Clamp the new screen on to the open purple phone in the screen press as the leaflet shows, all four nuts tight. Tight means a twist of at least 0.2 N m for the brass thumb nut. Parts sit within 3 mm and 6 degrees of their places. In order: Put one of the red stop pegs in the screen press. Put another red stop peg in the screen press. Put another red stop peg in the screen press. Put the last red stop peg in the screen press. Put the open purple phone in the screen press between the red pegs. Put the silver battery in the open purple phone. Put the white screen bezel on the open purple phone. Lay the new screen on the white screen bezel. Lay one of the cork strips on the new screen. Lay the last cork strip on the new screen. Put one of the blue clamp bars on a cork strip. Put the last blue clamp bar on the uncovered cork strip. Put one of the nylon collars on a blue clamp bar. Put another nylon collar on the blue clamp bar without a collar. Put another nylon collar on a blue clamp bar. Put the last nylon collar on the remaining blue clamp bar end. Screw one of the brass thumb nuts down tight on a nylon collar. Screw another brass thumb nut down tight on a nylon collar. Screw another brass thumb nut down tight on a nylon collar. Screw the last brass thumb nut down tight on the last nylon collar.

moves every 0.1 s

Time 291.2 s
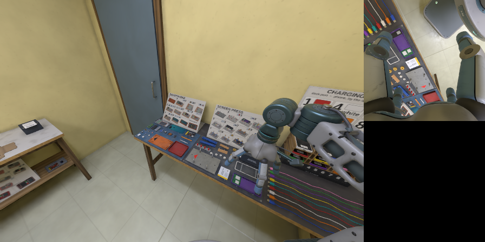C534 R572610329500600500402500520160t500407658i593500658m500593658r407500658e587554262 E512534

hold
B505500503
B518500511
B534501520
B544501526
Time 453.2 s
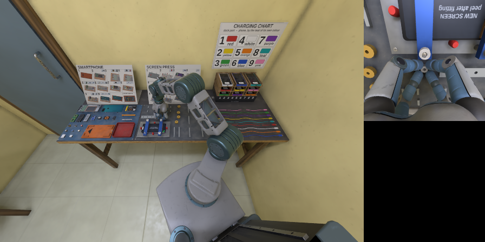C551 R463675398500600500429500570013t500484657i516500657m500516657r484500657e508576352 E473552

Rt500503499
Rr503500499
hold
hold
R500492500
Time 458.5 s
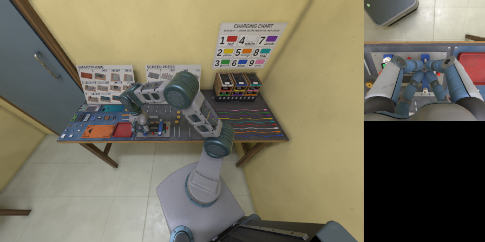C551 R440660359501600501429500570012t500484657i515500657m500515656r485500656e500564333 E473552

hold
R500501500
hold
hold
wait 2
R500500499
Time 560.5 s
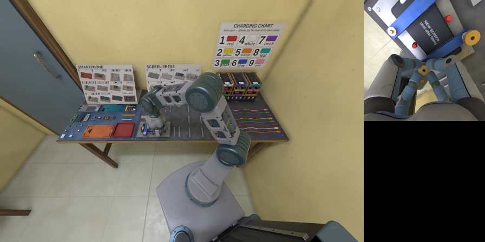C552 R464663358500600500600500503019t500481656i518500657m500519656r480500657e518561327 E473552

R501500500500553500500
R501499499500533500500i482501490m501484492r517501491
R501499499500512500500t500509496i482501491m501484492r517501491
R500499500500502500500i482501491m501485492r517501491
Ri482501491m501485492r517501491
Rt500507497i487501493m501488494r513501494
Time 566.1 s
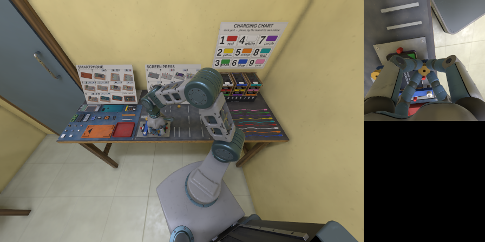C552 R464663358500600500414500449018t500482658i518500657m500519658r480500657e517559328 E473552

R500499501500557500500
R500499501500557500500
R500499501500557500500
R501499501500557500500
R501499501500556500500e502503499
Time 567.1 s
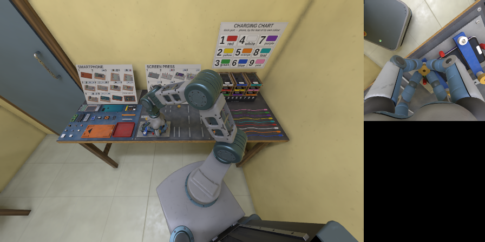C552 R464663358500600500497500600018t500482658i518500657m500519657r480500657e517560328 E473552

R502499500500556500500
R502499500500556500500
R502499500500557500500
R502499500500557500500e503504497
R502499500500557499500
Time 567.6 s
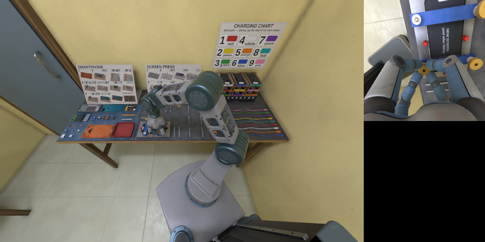C552 R464663358499600500585501553018t500482658i518500657m500519657r480500657e518561328 E473552

R502499500500556499500
R501499500500556500500
R501499499501553500500
R501499499500534500500
hold
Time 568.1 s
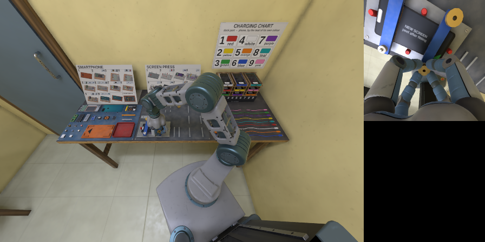C552 R464663358500600500594501466018t500482658i518500657m500519657r480500657e518561327 E473552

hold
hold
Rt500506497i491500496m500490495r509500496
R501499499500496499500t500499500i499500500m500499500r499500500
R501499499500489499500t500498500i502500500m500502500r498500500
R501499499500480500500t500496500i504500500m500504500r496500500
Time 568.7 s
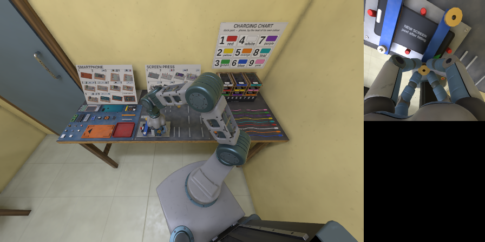C552 R464663358500600500595500470022t500479658i520500658m500520658r478500657e518561327 E473552

R500500500500465500500t500494499i507500499m500507499r493500499
R500500500500452500500t500494499i507500500m500506500r495500500
R499500500500445500500t500496500i504500500r498500501e499502500
R500500500500444500500t500499500
R501500500500443500500t500501500
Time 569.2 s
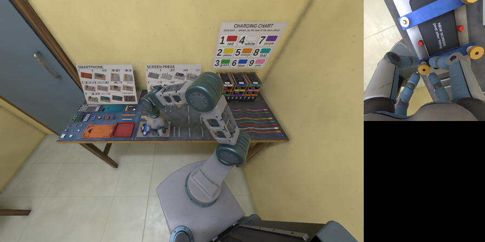C551 R464663358500600500586500552035t500472657i526500657m500526658r473500658e518561328 E473552

R500500500500443500500
R500500500499444500500
R500499500499444500500
R500500500500444500500e499502500
R500500500500443500500
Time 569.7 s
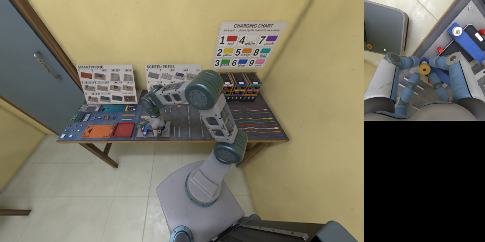C552 R464663358500600500499500600034t500474657i526500657m500526658r474500658e518560328 E473552

R500500500500443500500
R499500500500444500500
R500500500500444500500
R500500500500444500500
R500500500500444500500e499502500
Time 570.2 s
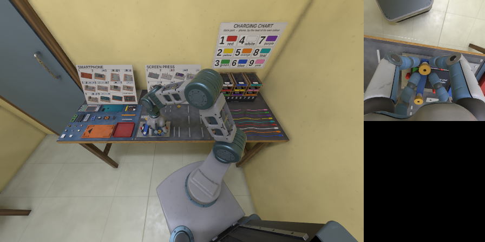C551 R464663358500600500418500558034t500474657i526500657m500527658r474500658e517559329 E473552

R500500500500444500500
R500499500500443500500
R499500500500443500500
R500500500500444500500
R501500499500444500500
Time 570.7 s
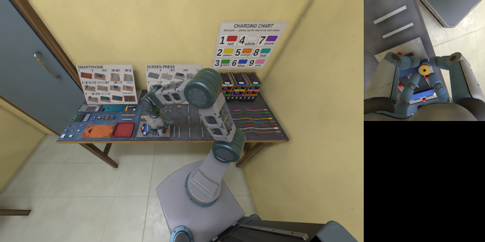C552 R464663358500600500414500450034t500474657i526500657m500527658r474500658e517559329 E473552

R501500500500444500500e501501499
R500500500500444500500
R500500500500444500500
R499500500500443500500
R500500500500443500500
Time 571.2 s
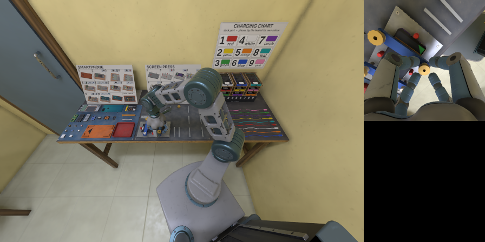C552 R464663358500600500499500400034t500474657i526500657m500527658r474500658e517558329 E473552

R500500500500444500500
R500500500500444501500e502501499
R500500500500447501500
R501499500500467500500
R500500500500488500500
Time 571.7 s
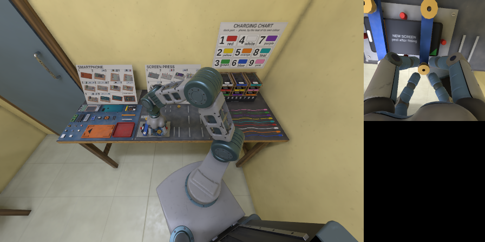C551 R464663358500600500577500436034t500474657i526500657m500527658r474500658e517558329 E473552

hold
hold
R500499500500501500500t500504500i495500500m500495500r506500499
R499500500500503500500
R500500500500510500500t500505500i495500500m500495500r506500500
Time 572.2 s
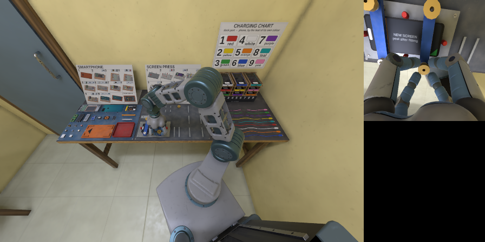C552 R464663358500600500578500438028t500477657i523500658m500523658r478500657e517558329 E473552

R500500500500519500500t500505500i495500500m500495500r505500500
R500500500501535500500t500500501i495500500m500495500r499500500
R500500500500549500500t500499500i499500500m500497500
R500500500500555500500t500505498i494500497m500493497r509500496e501502499
R500500501500556499500t500510495i487500493m500487493r516500493
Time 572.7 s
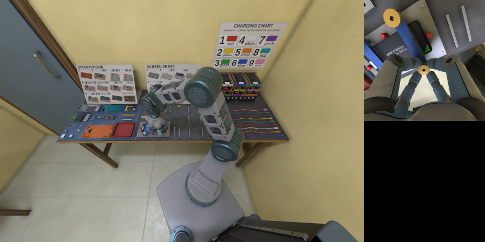C552 R464663358500600500521500402022t500479658i520500658m500520658r479500657e517558329 E473552

R500500500500556499500t500513494i482500490m500482490r521500490
R500500500500557500500m500482490
R500499500500557500500
R500499501500557500500t500510495e500503500
R500499501500556500500
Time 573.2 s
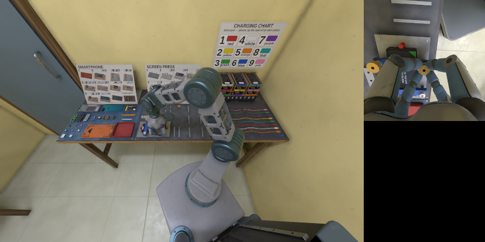C552 R464663358500600500434500425019t500481657i518500657m500519657r481500657e517559329 E473552

R501499501500556500500
R501499501500557500500
R501499501500557500500e500503500
R501499501500557500500
R501499501500557500500
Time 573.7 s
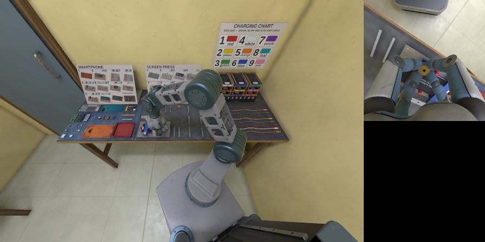C551 R464663358500600500404500529019t500481657i518500657m500519657r481500657e517559329 E473552

R501499501500557500500
R501499500500556500500e501503499
R501499500500556500500
R501499500500557500500
R501499500500557500500
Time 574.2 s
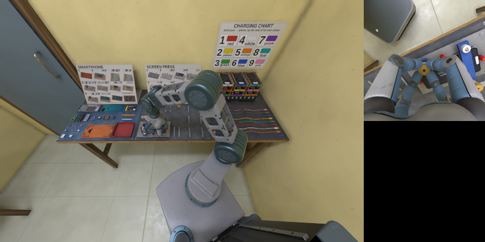C552 R464663358500600500477500597019t500481657i518500657m500519657r481500657e517560328 E473552

R502499500500556500500
R501499500500556500500e501503499
R501499500500557500500
R501499500500557500500
R501499500500556500500i484501491r519501490
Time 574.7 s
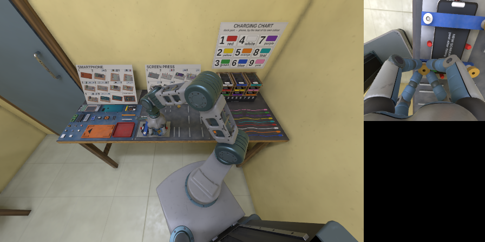C552 R464663358500600500565500576019t500481657i519500657m500518657r481500657e517561328 E473552

R501499500500556500500i484501491r519501490
R501499500500557500500i484501492m501483491r519501490e504502497
R501499500500557500500i484501492m501483491r519501490
R501499499501553500500i484501492m501483491r519501490
R500499500501533500500i484501492m501483491r519501490
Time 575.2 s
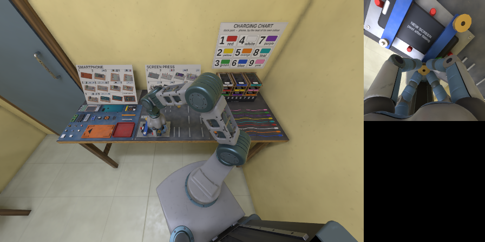C552 R464663358500600500599500483019t500480657i519500657m500518657r481500657e518561328 E473552

R500499500500512500500i484501492m501483491r519501490
Ri484501492m501483491r519501490
R500499500500500500500i484502492m501483491r519502490
Ri484502492m501483491r519502490
Rt500508497i488501494m501487494r515501493
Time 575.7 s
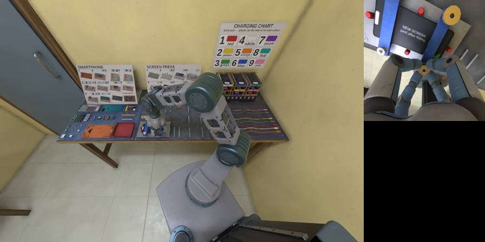C552 R464663358500600500593500464019t500481657i519500657m500518657r481500657e518561327 E473552

R500499500500499500500t500503499i496500498m500496498r505500498
R500499500500496500500t500499500i501500500m500501500r499500500
R500499500500490500500t500497500i503500500m500503500r497500500
R501500500500481500500t500495500i505500500m500505500r495500500
R501500500500466500500
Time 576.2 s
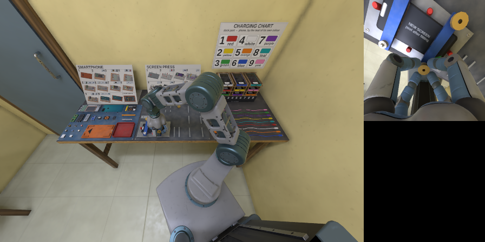C552 R464663358500600500599500485027t500476657i523500657m500523658r477500658e518561328 E473552

R500500500500452500500i504500500m500504500e501501499
R499500499500445500500r498500500
R500500499500443500500t500499500m500502500
R500500500500443500500i501500500
R500500500500444500500
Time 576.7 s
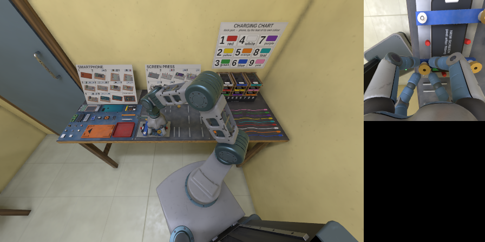C552 R464663358500600500565500576033t500474657i526500657m500526658r474500658e518560328 E473552

R500500501499444500500
R500500500499443500500e501501500
R500500500500444500500
R501500499500444500500
R500500500500444500500
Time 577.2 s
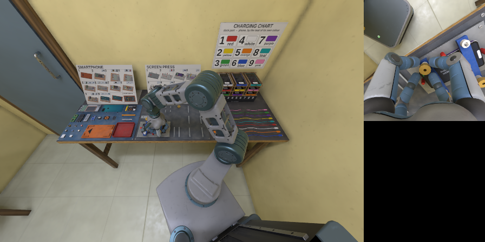C552 R464663358500600500468500595033t500474657i526500657m500526658r474500658e518560328 E473552

R500500501500443500500
R500500500500444500500
R499500500500444500500e499501500
R500500500500444500500
R501499500500443500500
